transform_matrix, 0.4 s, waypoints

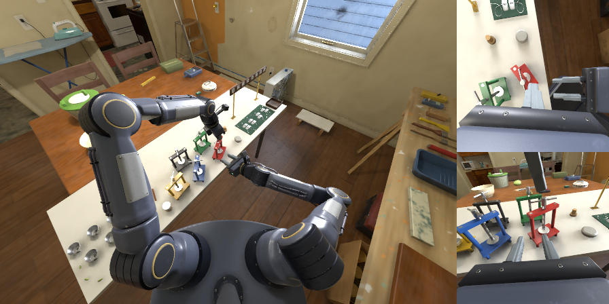R 491 0 101, 67 64 -37, 69 -73 0, 37. L 563 34 186, 14 -22 -97, -84 -55 0, 0. Camera 47 -2 768, 59 -1 -81, -2 -100 0
right matrix: 0.273 0.686 0.674 0.491 0.254 -0.727 0.637 0.000 0.928 -0.003 -0.373 0.101; gripper: 0.037
left matrix: 0.531 -0.836 0.140 0.563 -0.807 -0.549 -0.218 0.034 0.259 0.003 -0.966 0.186; gripper: 0.000

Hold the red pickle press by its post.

right matrix: 0.274 0.686 0.674 0.503 0.254 -0.728 0.637 0.012 0.928 -0.003 -0.374 0.093
left matrix: 0.531 -0.836 0.140 0.563 -0.807 -0.549 -0.218 0.034 0.259 0.003 -0.966 0.184
